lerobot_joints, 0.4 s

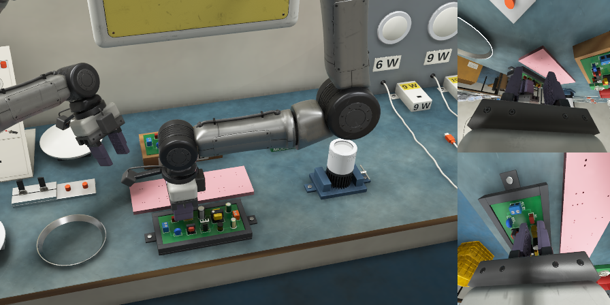R joints -9 13 -84 99 -8 -86 -6, 11 35 866, 0 0 -100, 100 0 0, 15. L joints -11 38 -43 116 46 -82 86, 158 160 920, -35 -29 -89, 64 -77 0, 40. Torso joints 603. Base. Camera -817 129 1703, 75 -17 -64, -23 -97 0
{"right_j1.pos": -9.2, "right_j2.pos": 12.7, "right_j3.pos": -83.8, "right_j4.pos": 99.4, "right_j5.pos": -7.9, "right_j6.pos": -85.8, "right_j7.pos": -5.5, "right_grip.pos": 16, "left_j1.pos": -10.7, "left_j2.pos": 37.6, "left_j3.pos": -43.1, "left_j4.pos": 115.9, "left_j5.pos": 45.5, "left_j6.pos": -82.4, "left_j7.pos": 85.8, "left_grip.pos": 42, "t1.pos": 603.2, "forward.pos": 0.0, "left.pos": 0.0, "turn_left.pos": 0.0}

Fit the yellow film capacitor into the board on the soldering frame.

{"right_j1.pos": -9.6, "right_j2.pos": 18.9, "right_j3.pos": -84.7, "right_j4.pos": 114.1, "right_j5.pos": -7.9, "right_j6.pos": -94.3, "right_j7.pos": -5.7, "right_grip.pos": 42, "left_j1.pos": -10.7, "left_j2.pos": 37.6, "left_j3.pos": -43.2, "left_j4.pos": 116.0, "left_j5.pos": 45.5, "left_j6.pos": -82.4, "left_j7.pos": 85.9, "left_grip.pos": 42, "t1.pos": 602.8, "forward.pos": 0.0, "left.pos": 0.0, "turn_left.pos": 0.0}
